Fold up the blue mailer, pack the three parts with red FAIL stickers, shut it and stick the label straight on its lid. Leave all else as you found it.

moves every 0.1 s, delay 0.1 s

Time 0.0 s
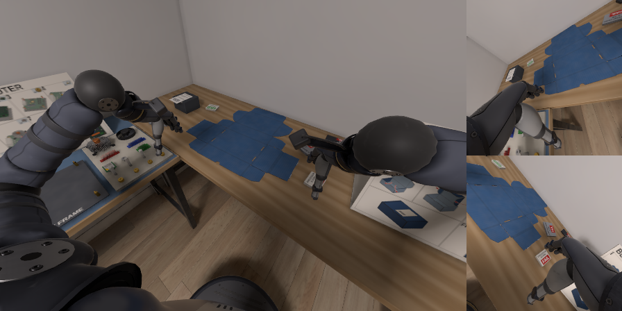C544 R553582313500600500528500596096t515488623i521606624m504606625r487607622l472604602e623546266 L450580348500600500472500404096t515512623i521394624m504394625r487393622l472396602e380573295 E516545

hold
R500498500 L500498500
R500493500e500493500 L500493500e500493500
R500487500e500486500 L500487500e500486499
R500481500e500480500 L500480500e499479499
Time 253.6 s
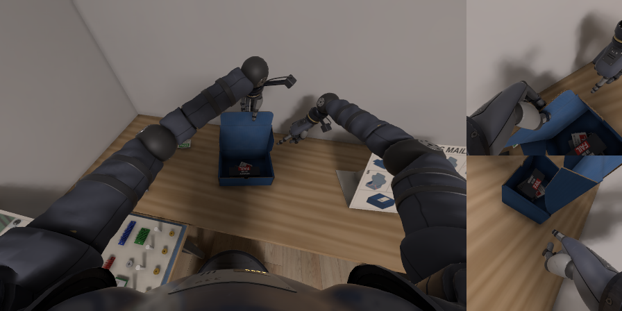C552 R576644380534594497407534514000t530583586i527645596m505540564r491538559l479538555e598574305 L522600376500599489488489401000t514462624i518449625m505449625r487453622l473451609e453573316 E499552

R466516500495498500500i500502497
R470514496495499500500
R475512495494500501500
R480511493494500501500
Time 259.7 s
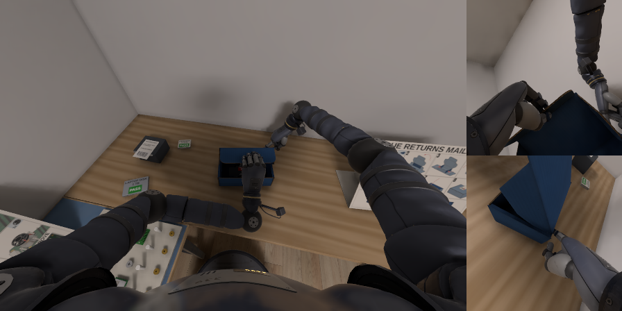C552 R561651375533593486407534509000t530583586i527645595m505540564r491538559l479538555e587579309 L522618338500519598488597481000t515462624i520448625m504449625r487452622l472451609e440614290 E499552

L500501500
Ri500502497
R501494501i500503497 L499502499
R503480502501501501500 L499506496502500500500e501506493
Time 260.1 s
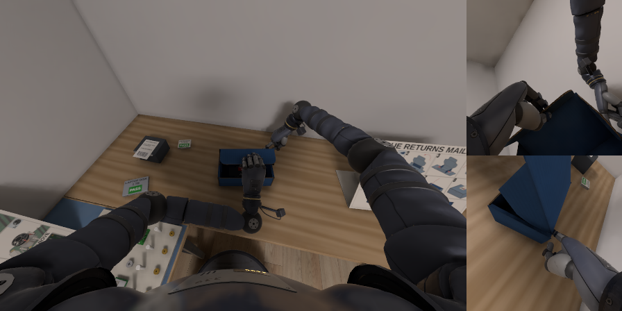C552 R561650375533593486406534509000t530583586i527645595m505540564r491538559l479538555e587578309 L522618338500519598488597481000t515462624i520448626m504449625r487452622l472451609e440615290 E499552

R505468498502504502500 L499510493504499500500e502509488
R505462486504506504500i500499502 L499511491505499500500e503510487
R504463474505507505500i500497503e552486473 L499511491505500500500e503509488
R503471466505508505500i500498502e550488468 L500512492504500500500e502509488
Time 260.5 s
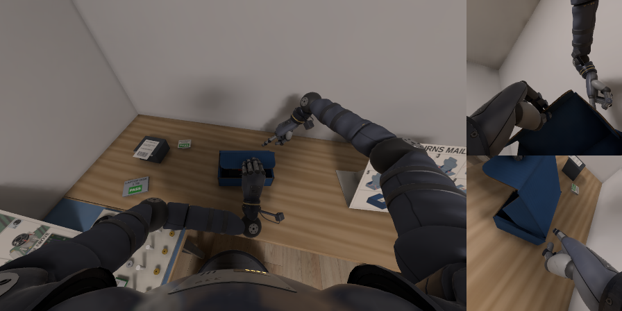C552 R563634368526596490406528520000t530583586i527643597m505540564r491538559l479538555e603573302 L521623334500511599487599489000t515462624i520448626m504449625r487452622l472451609e440619285 E499552

R501480463504508504500i500502497 L500511492503500499500e502509488
R499486462503508504500i500503497 L499511492e502509488
R499490464503507503500 L499510494e501507489
R499497471502505503500i500503497 L500507496500500500500
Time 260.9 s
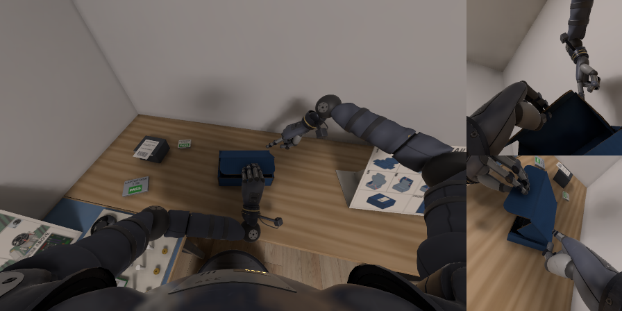C552 R563629354521597493408523531000t530583586i527645596m505540564r491538559l479538555e619570288 L521626331500509600488599491000t515462624i520448626m504449625r487452622l472451609e441622281 E499552

R499503479501503502500i500501499
R499508486
R499508491i500501499
R500505495
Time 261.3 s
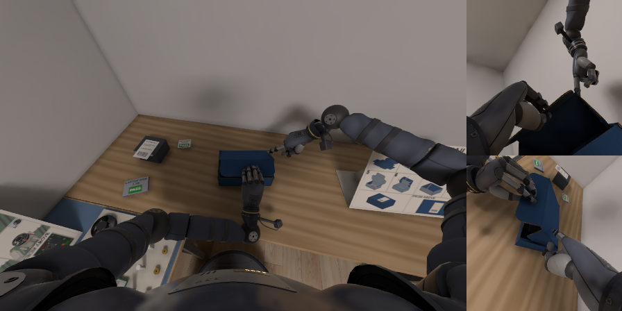C552 R562631347519598493408521533000t530583586i527646594m505540564r491538559l479538555e623570282 L522627331500508600488599492000t515462624i520448626m504449625r487452622l472451609e442622280 E499552

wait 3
Lt500483494i500513495r501503498l501501500
Lt500489496i500509497m501502499r500502499l500501500
Lt500497499i500502499m500501500r500501500l500500499
Lt500501500i499499500m500499500r500499500l500498500
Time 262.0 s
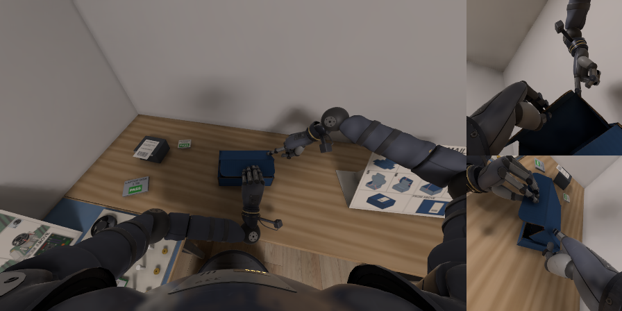C552 R563631347519598493408521533000t530583586i527646594m505540564r491538559l479538555e623570282 L522627331500508600488599492000t515463624i521448626m504449625r487452622l472452609e442622280 E499552

Lt500502500i499498500m499497500r500498500l500496500
Lt500503500i499497500m500496500r500496500l499495501
Lt500505500i499493500m500493500r500493501l500493500
Lt500513500i500483499m500485500r500483501l500485500
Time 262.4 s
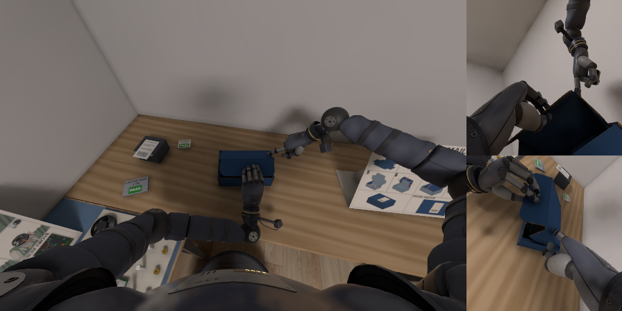C552 R563631347519598493408521533000t530583586i527646593m505540564r491538559l479538555e623570282 L522627331500509600488599491008t515467624i520443626m503444625r487448622l472446609e442622280 E499552

R500500500i501501499 Lt500520500i500476498m500480500r500475500l500477500
Ri502502497 Lt500523500i501475498m500479500r500473499l499476501
Ri503502497 Lt500514500i501485500m501483500l499481500
Ri504502497 Lt500507500i501494501r500490499l501488499
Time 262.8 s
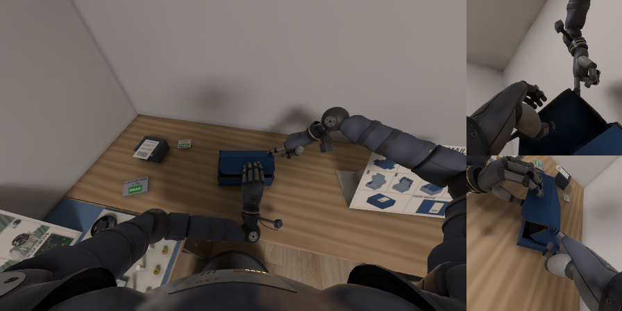C552 R563631347519598493408520534000t530583586i527649590m505540564r491538559l479538555e623570282 L522627331500509600488599491056t515489624i521416624m504421625r487419622l471419610e442622280 E499552

Ri504500499
Ri504499501 Li500501500
Ri502497505
Ri500494508
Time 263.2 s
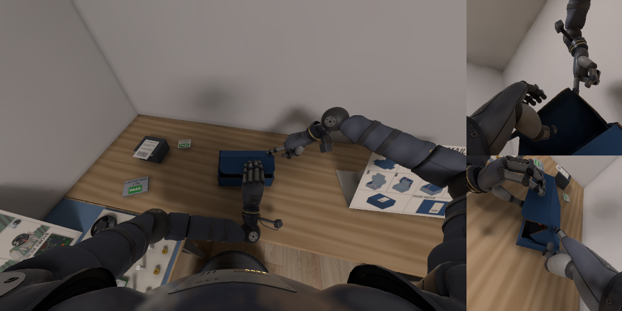C552 R563631347519598493408520534000t530583586i529649589m505540564r491538559l479538555e623570282 L522627331500509600488599491060t515491624i521416625m504416625r487415621l472414609e442622280 E499552

Ri499494508
Ri497497505 L499500496
Ri497503497 L500503484499500500500
Ri497503497 L501502473498500500500e497511481
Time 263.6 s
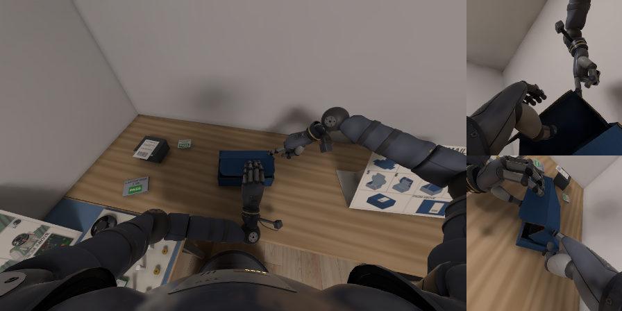C552 R563631347519598493408520533000t530583586i525646594m505540564r491538559l479538555e623570282 L522628327500510600488599490060t515491624i521416625m504416625r487415621l472414609e441623278 E499552

Ri499502497 L501493471498500500500e495512478
Ri502502497 L500481477498500500500
Ri505501498 L501465491497500500500
Ri507499501 L502459503494500500500
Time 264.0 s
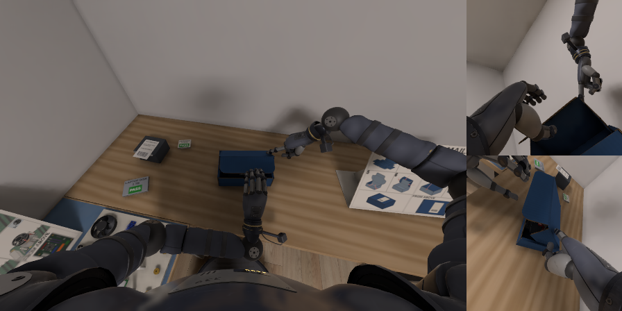C552 R563631347519598493408520534000t530583586i525648591m505540564r491538559l479538555e623570282 L522620319500513599488598487060t515491624i521416625m504416625r487415621l472414609e439626273 E499552

Ri506496505 L503468511488500500500
Ri505493508 L504481512483500500500e504498505
L505487512482500499500
Ri500494508 L505488513482500500500
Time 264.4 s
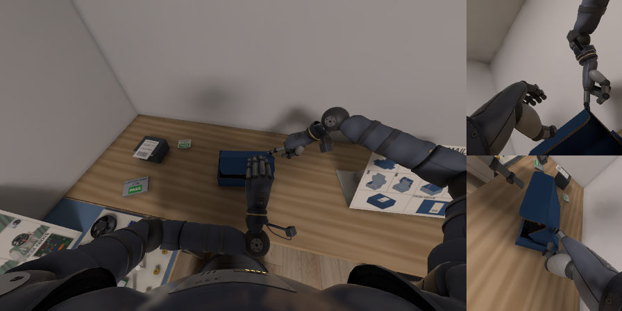C552 R562631347519598493408520534000t530583586i531645595m505540564r491538559l479538555e623570282 L524611324500535594488593465060t515491624i521416625m504416625r487415621l472414609e440625275 E499552

Ri496495506 L505489514481500500500
Ri493494507 L505489514481500500500
Ri493499501 L504489514481500500500e514493511
Ri494501499 L504489514481500499500e516490515
